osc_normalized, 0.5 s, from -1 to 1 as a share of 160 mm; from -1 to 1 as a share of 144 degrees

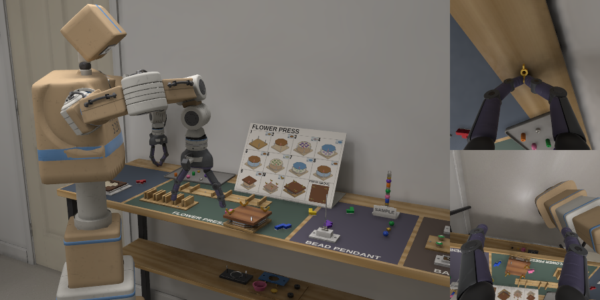R 319 -360 212, 0 0 -100, -84 54 0, 126, tips 0 -75 146, 0 74 147. L 274 681 19, 0 0 -100, 91 41 0, 0, tips 0 6 145, 0 -8 146. Base. Camera 150 -1623 692, 19 95 -26, 98 -19 -1

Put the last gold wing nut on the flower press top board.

[-0.001, 0.001, 0.001, 0.000, 0.000, 0.000, -1.00, 0.000, 0.000, 0.000, 0.000, 0.000, 0.000, -0.225, 0.000, 0.342, 0.000, 0.000, 0.000, 1.00, 0.000, 0.000, 0.000, 0.000, 0.000, 0.000, 0.000, 0.000, 0.000]
